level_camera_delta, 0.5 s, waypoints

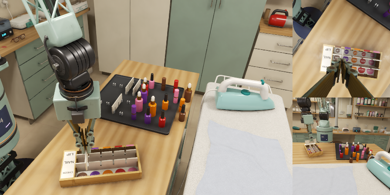R -176 612 565, -2 100 8, 99 0 15, 2. Camera 729, 2 58 81, 100 -4 0

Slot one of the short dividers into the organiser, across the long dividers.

R501528499500500500498
